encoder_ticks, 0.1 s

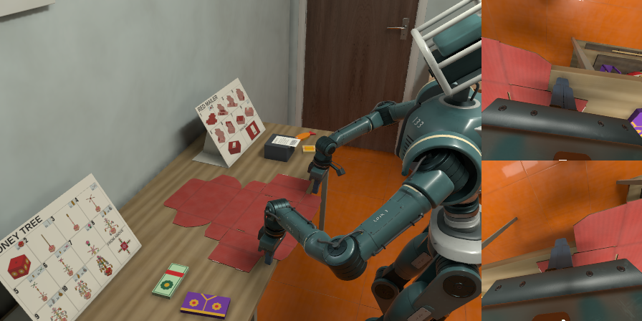R joints 50 45 -76 99 53 -76 59, 450 -212 790, 14 -2 -99, 8 100 -1, 0. L joints 47 43 -66 91 54 -76 39, 487 236 793, 15 -1 -99, 9 100 0, 0. Torso joints 431. Base. Camera 129 1234 1763, 35 -79 -49, -92 -39 -3
2617,2557,1183,3175,2647,1183,2725,0,2580,2540,1292,3082,2665,1184,2494,0,431,0,0,2048

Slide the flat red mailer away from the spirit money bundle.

2613,2552,1182,3165,2644,1190,2722,0,2575,2535,1289,3069,2662,1193,2489,0,431,0,0,2048
